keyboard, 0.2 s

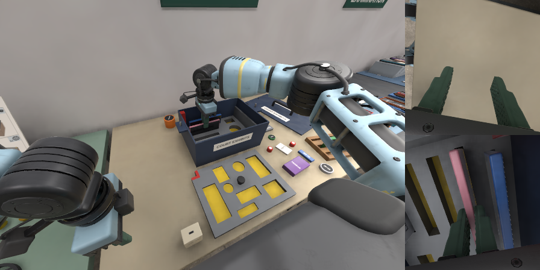R 11 380 480, 0 100 0, -39 0 92, 8. L -173 351 84, 0 100 0, -40 0 92, 49. Base. Head -23 43. Camera 1306, 0 68 73, 100 0 0

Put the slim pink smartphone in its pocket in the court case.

R> f4 x8
